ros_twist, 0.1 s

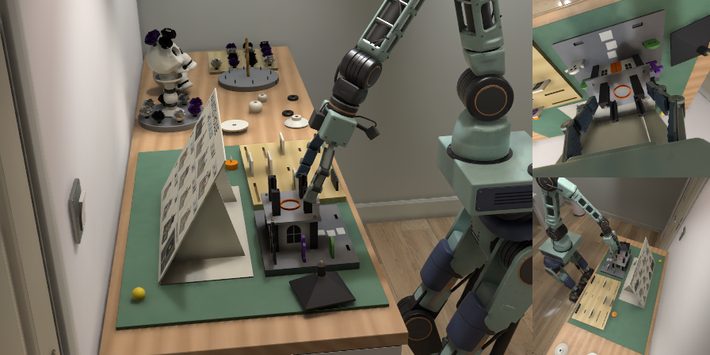R 453 112 152, 42 1 -91, -3 100 0, 104. Base. Camera 637 1653 918, -6 -90 -43, -100 8 -4

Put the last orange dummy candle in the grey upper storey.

twist: {linear: {x: 0.000, y: 0.000, z: 0.060}, angular: {x: 0.00, y: 0.00, z: 0.00}}
gripper: {position: 0.104}
cmd_vel: {linear: {x: 0.000, y: 0.000}, angular: {z: 0.00}}
